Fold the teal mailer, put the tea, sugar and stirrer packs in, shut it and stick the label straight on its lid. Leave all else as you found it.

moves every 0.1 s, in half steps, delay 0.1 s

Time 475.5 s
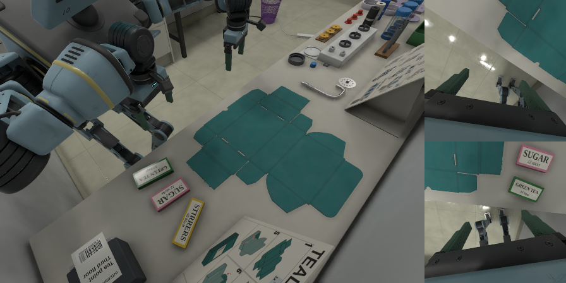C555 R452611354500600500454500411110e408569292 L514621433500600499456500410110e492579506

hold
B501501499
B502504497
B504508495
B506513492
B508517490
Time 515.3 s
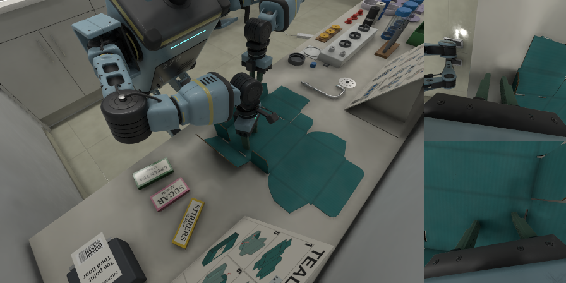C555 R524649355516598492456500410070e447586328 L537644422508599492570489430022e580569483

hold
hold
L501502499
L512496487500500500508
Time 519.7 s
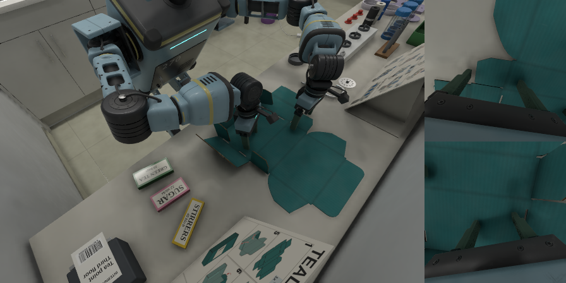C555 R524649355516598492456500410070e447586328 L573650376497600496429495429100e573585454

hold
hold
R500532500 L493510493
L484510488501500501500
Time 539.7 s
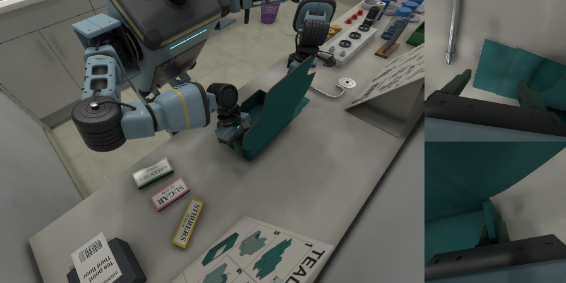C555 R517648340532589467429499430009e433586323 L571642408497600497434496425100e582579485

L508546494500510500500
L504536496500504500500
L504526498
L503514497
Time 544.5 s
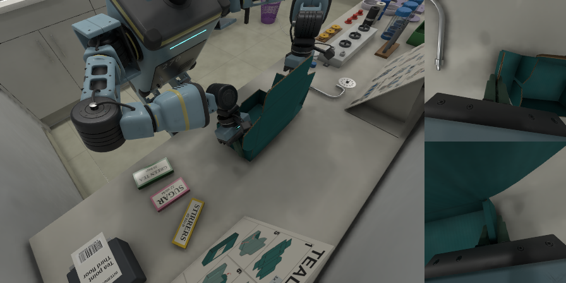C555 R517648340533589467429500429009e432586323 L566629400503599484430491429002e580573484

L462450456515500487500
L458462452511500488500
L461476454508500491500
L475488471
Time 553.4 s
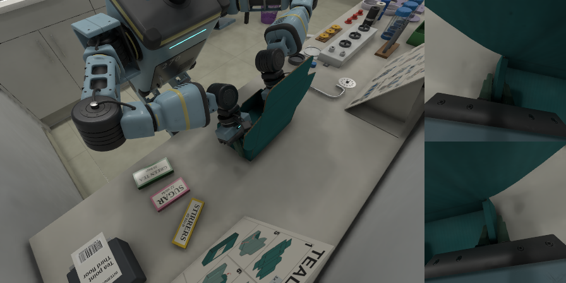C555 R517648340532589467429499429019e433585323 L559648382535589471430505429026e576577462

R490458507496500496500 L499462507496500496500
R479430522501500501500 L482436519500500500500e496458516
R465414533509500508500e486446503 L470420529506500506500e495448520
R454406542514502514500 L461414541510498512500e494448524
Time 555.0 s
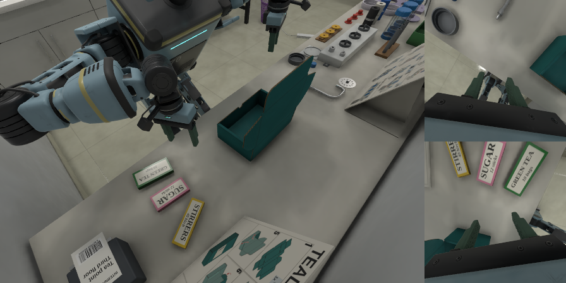C555 R466624335507599491412510547077e386578324 L551611443502600499465499406048e577570515

R423510462513568507505 L502498513503496503503
R434510468510560507500 L500502500
R448508476507548507500
R471504487504526504500
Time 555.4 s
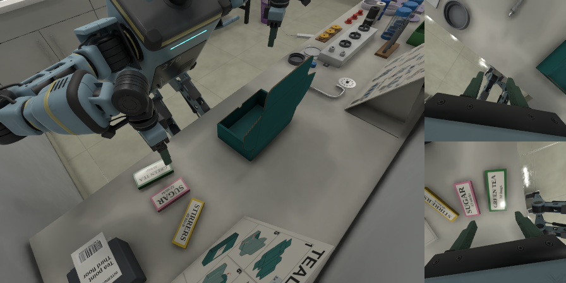C555 R450626328501600499444502583084e373583328 L551610446500600500467500405051e577571516

hold
hold
hold
hold
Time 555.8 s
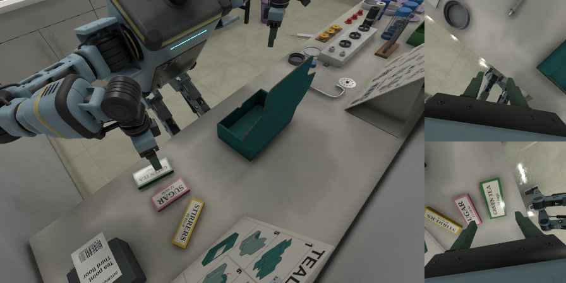C555 R448626327500600500450500587084e373583329 L551610446500600501467501405051e577571516

hold
hold
R499500499
R499500501 L499498501
R499500501 L497498503
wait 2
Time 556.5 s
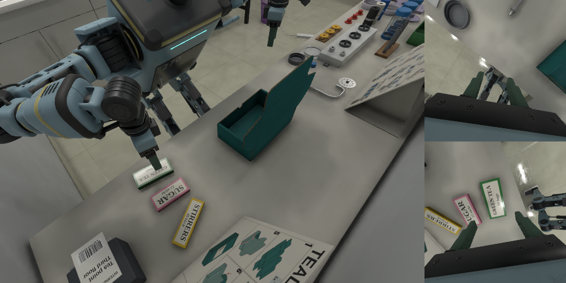C555 R448626327500600500450500587084e372583329 L550610446500600501467501406051e577571517

hold
R496522499
R490546499
R489566497
R491572497
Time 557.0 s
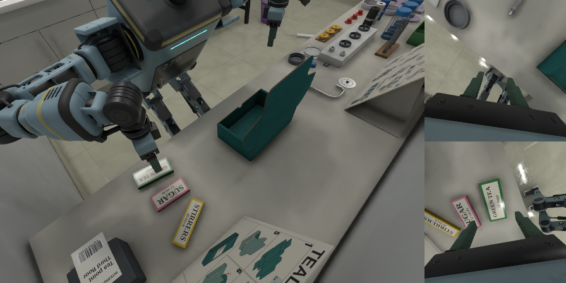C555 R447633327500600500450500587084e370586330 L550610446500600501467501405051e577571517

R493570499
R496560499e493508502
R500546500
R500532500
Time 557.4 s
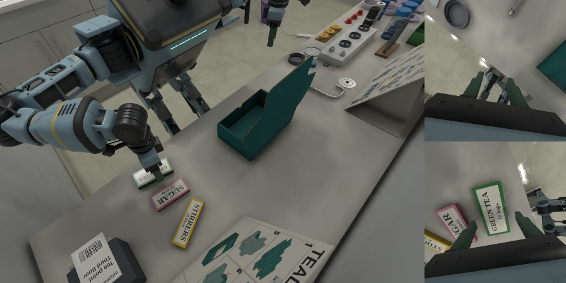C555 R445647326499600500450500587084e369588330 L550610446500600501467501405051e577571517

R499518501
hold
hold
R500500500500500500462
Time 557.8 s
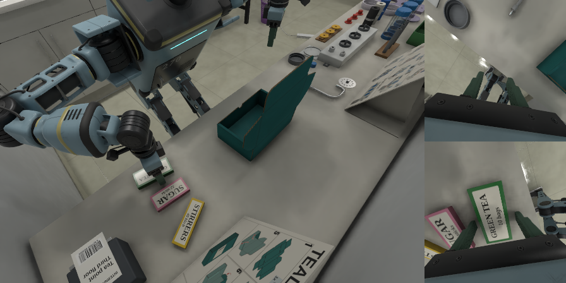C555 R445650327500600500450500587084e369589330 L550610446500600501467501405051e577571517

hold
hold
hold
hold
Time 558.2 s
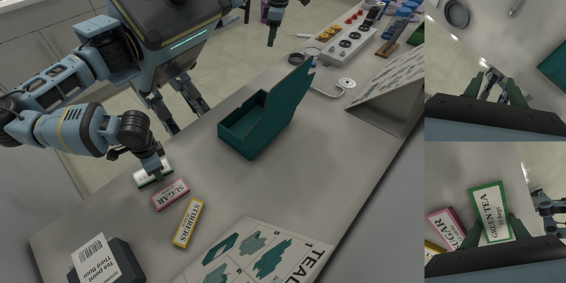C555 R445650327500600500450500587057e369589330 L550610446500600501467501405051e577571517

hold
R500496500
R500476500
R501454499
R501438499
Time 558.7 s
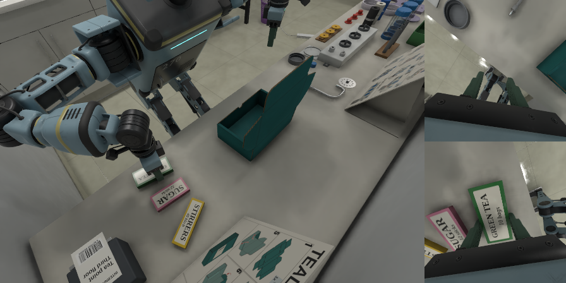C555 R445647327500600500450500587056e369588330 L550610446500600501467501405051e577571517

R500436500
R499458501
hold
hold
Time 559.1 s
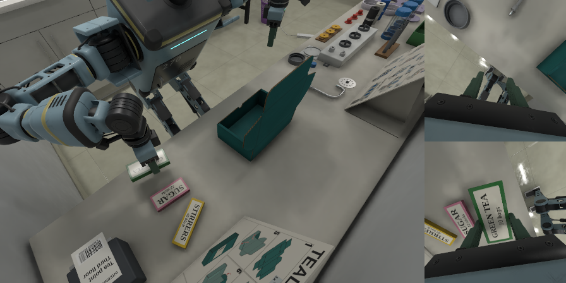C555 R445636327500600500450500587056e369586330 L550610446500600501467501405051e577571517

hold
R503466500500486500500
R506432503500468500500
R529420516500452500500e532468486
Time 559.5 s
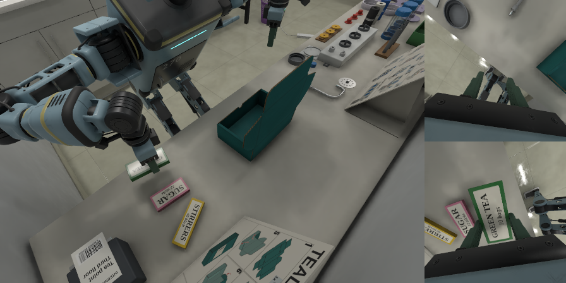C555 R446631327500600500444500583056e370584330 L550610446500600501467501405051e577571517

R555430533500442500500e562460476
R582456547499440501500e588460468
R599486558501444501500e607464469
R606500562501446501500
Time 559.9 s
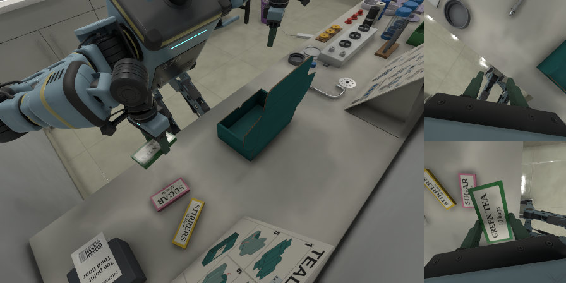C555 R459619334500600499415500553056e388576324 L550610446500600501467501405051e577571517

R606502562500446500500
R608500564501446499500
R608502564501446499500e622482503
R608500564501448499500
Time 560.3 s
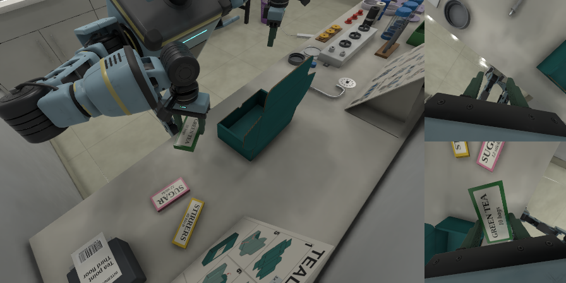C555 R482619348499600500401499515056e415572322 L550610446500600501467501405051e577571517

R606500562501448499500
R606502562501446499500
R606502562500446497500
R606502562499446499500e609496548
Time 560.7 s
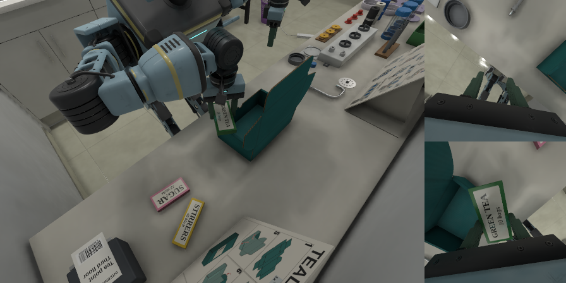C555 R505620361499600500403499475056e441572328 L550610446500600501467501405051e577571517

R606502562500446500500e609496560
R603506560501448499500e602504564
R596512556501452499500
R569528538500466497500
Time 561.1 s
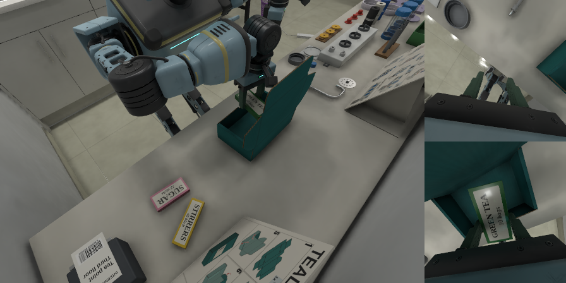C555 R528620374499600500421499439056e463572341 L550610446500600501467501405051e577571517

R537540519500482497500
R513532504
R504512498500498500500
L500500500
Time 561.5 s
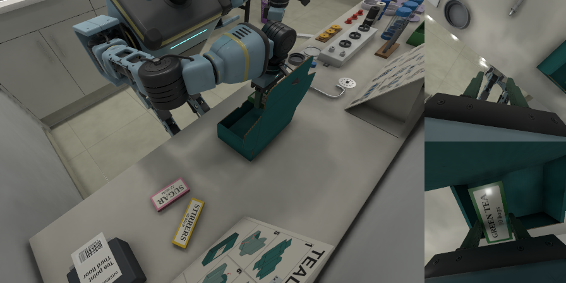C555 R535627378500600500429500430056e467576344 L550610446500600501467501406051e577571517

hold
R499506499
R500532497
R503562497
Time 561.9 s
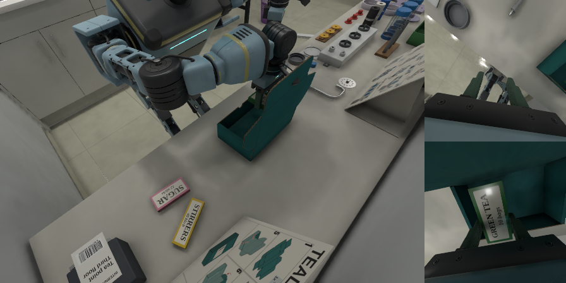C555 R535628378500600500429500429056e468577344 L550610446500600501467501405051e577571517

R504580496
R506582497
R503568497
R501548499499500499516
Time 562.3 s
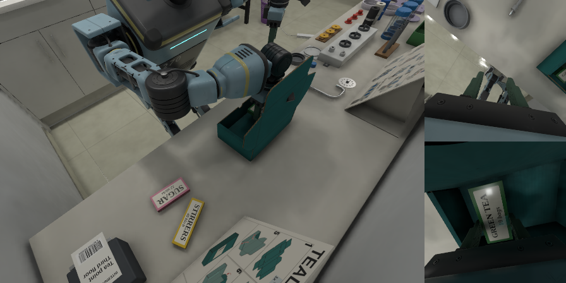C555 R536645378499600500429499430056e468586344 L550610446500600501467501405051e577571517

R501526499
hold
R500500500
hold
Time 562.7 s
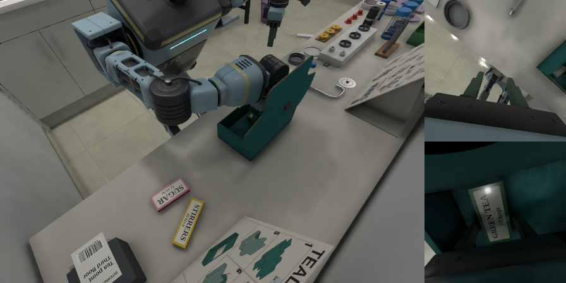C555 R536649377500600499429499429072e469588344 L550610446500600501467501405051e577571517

hold
R500468500
R500432500
R499400499500502500500
R490392493501506501500e490440499
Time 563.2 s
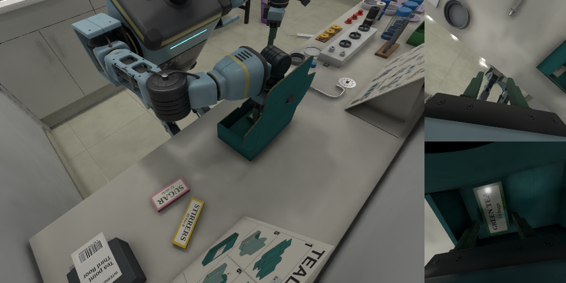C555 R536637377500600499429499430072e468582344 L550610446500600501467501405051e577571517

R463408473500522500500e463442475
R431436448500542500500
R409466433500554500500
R399484426500560500500
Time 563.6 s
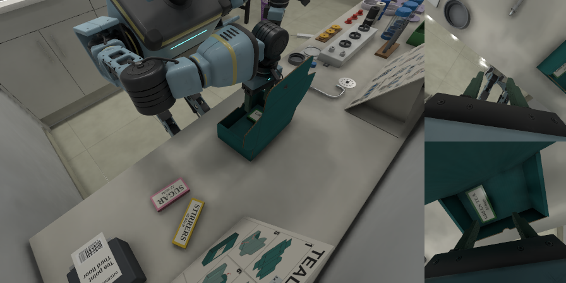C555 R523622368500600500413500451072e455573335 L550610446500600500467501405051e577571517

R396492426500562500500
R396492426501564501500e387490453
R396494423500564503500
R399498420499564501500
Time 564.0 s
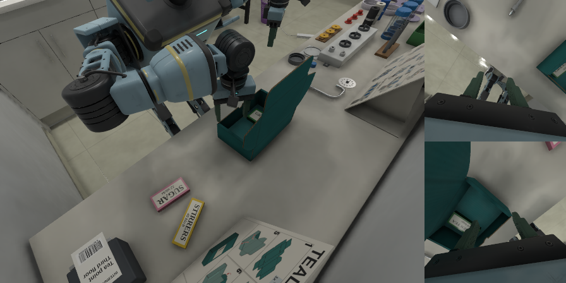C555 R501620352500600500400500496072e430571324 L550610446500600500467500405051e577571517

R405506415499562501500
R414512407500562500505
R421516403500562500500e401516494
R423518401500562500500e411516501
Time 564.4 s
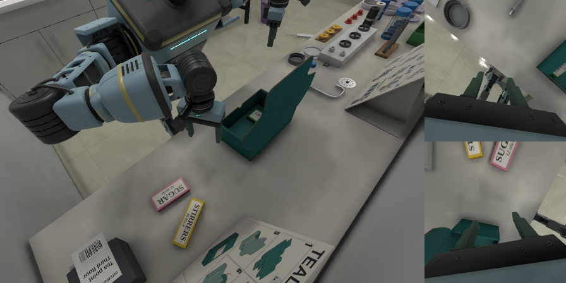C555 R482622333500600500409500541077e407575321 L550610446500600500467500405051e577571517

R425518401499562501500e418516505
R430518406499558501500
R440512421500548500500
R453512439500538500500
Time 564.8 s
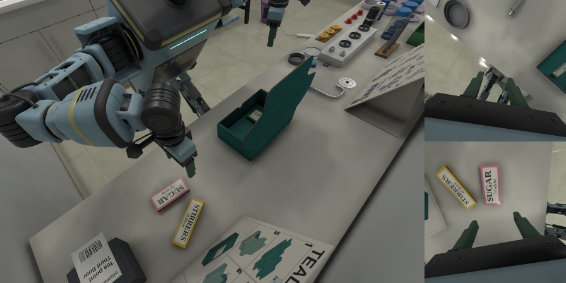C555 R467625314500600500434500575077e391579322 L550610446500600500467501405051e577571517

R477506467499522501500
R493502490
R500500500
hold
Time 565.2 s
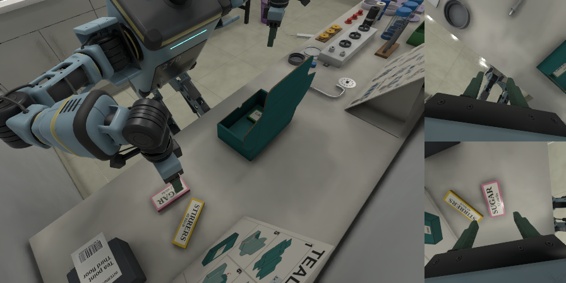C555 R464626310499600500442500581077e389580323 L551610446500600501467501405051e577571517

R500504500
R497522497
R491544495
R489564495
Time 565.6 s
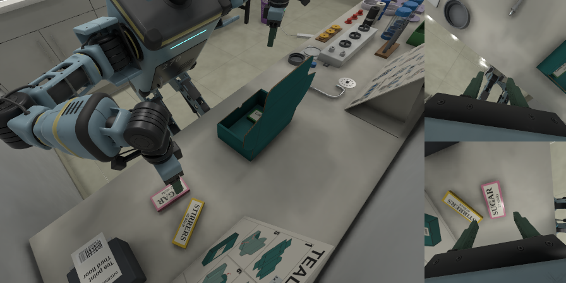C555 R463631309499600499442500581077e388581323 L550610446500600501467501405051e577571517

R489572495500502500500
R493570496e494516500
R496560499
R500546500
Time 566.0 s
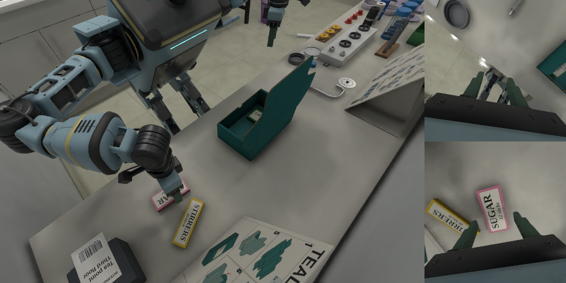C555 R461646308499600499442500582077e387585323 L550610446500600501467501405051e577571517

R500534500
R500518500
hold
hold
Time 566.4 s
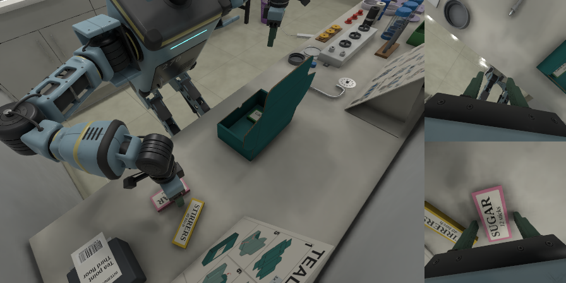C555 R461650308499600499442500582077e387587323 L550610446500600501467501405051e577571517

R500500500501500499463
hold
R500500500500500500500
hold
hold
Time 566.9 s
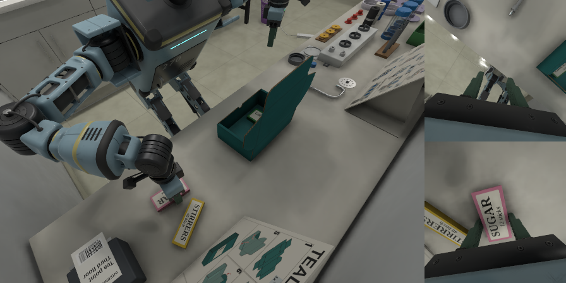C555 R461650308500600500442500582052e386587323 L550610446500600501467501405051e577571517

hold
R500496500
R500476500
R500454500
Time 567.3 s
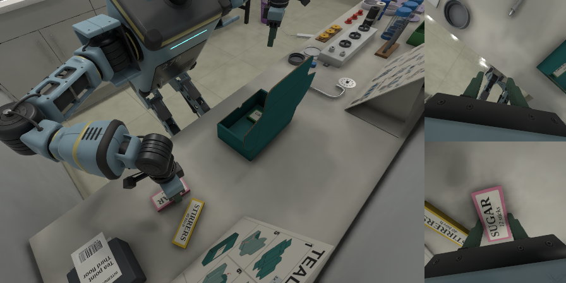C555 R461648308500600500442500582051e386587323 L550610446500600501467501405051e577571517

R500438500
R500434500
R500458500
R500486500
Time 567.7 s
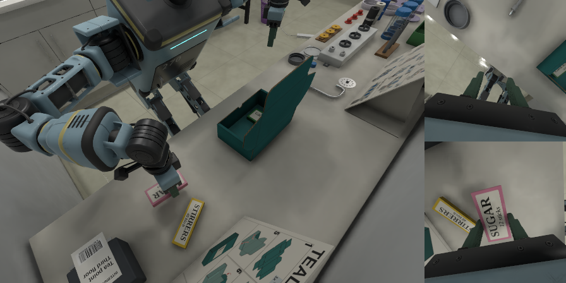C555 R461636308500600500442500582051e386584323 L550610446500600501467501405051e577571517

hold
hold
R500462500500482500500
R504428504500460500500e506472503
R522418526500442500500e521466498
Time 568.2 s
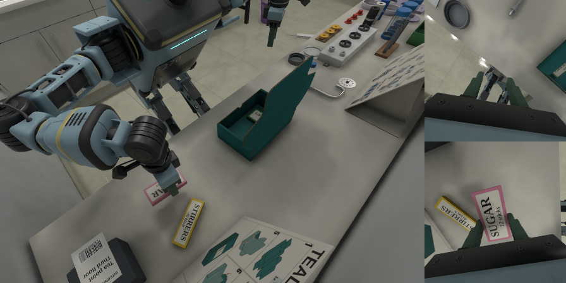C555 R461631308500600500435500576051e386581323 L550610446500600501467501405051e577571517

R541432553501432501500e538468495
R563460576501430501500
R574488593500432500500
R579500600500434500500
